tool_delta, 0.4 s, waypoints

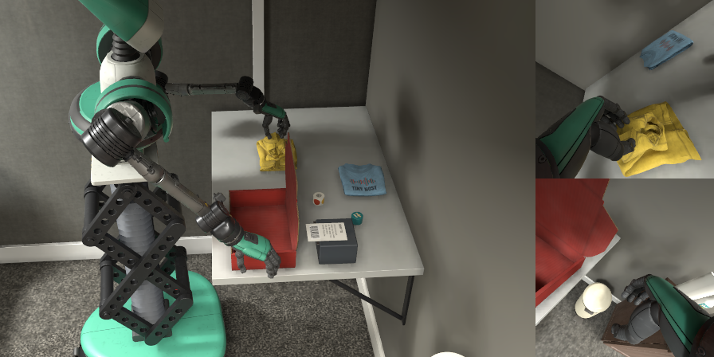R -29 1222 1213, 0 100 0, 100 0 9, 50, tips 15 14 125, 21 79 125, 4 79 125, -13 80 121, -28 82 109. L 28 1293 1934, 0 100 0, -97 0 -26, 27, tips 15 -26 124, 21 -68 126, 4 -68 126, -13 -68 122, -28 -70 109. Base. Camera 1381, 0 61 79, 100 0 0

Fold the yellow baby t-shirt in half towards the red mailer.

R500500500500500500501t500500500m500500500l500500500 L499498529500500500499t500500501i500500500m500500500r500500500l500501500 B500500500
